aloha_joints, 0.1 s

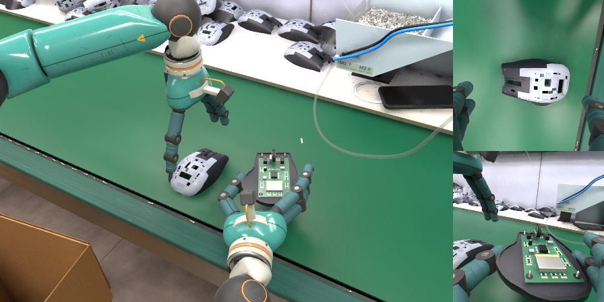R joints 54 34 -39 114 -27 -44 145, 615 -21 70, 92 38 -4, 39 -91 14, 85, tips 0 -35 146, 12 73 147, -12 60 147. L joints 112 45 -64 64 -96 96 -137, 649 132 72, 2 -1 -100, -100 2 -2, 126, tips 0 75 146, 12 -74 146, -12 -74 147. Torso joints 333. Camera 118 -303 618, 63 44 -65, 53 -85 -6
[1.947, 0.777, -1.110, 1.123, -1.677, 1.667, -2.397, 1.00, 0.000, 0.075, 0.146, 0.012, -0.074, 0.146, -0.012, -0.074, 0.147, 0.951, 0.594, -0.686, 1.992, -0.479, -0.766, 2.523, 0.67, 0.000, -0.035, 0.146, 0.012, 0.073, 0.147, -0.012, 0.060, 0.147, 0.333]

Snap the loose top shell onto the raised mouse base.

[1.942, 0.780, -1.113, 1.135, -1.681, 1.664, -2.393, 1.00, 0.000, 0.075, 0.146, 0.012, -0.074, 0.147, -0.012, -0.074, 0.146, 0.951, 0.594, -0.686, 1.992, -0.479, -0.766, 2.523, 0.56, 0.000, -0.006, 0.136, 0.012, 0.073, 0.147, -0.012, 0.018, 0.144, 0.333]
